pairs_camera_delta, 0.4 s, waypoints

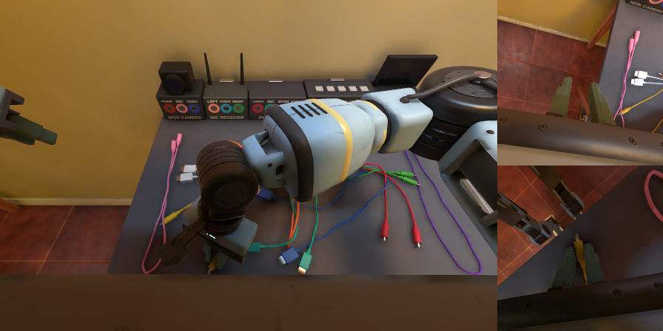R -62 177 382, -16 79 60, -89 -37 26, 14. L -348 -47 328, 0 25 97, 100 -1 0, 25. Base. Head 0 55. Camera 429, 0 -57 -82

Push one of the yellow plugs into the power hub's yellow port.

R: position x=+0 y=-5 z=-7 rotation rx=+0.0 ry=+0.0 rz=+0.1 grip=-14 | L: position x=+0 y=+0 z=+0 rotation rx=-0.5 ry=-0.4 rz=-0.2 | head pan=-0.3 tilt=-0.8
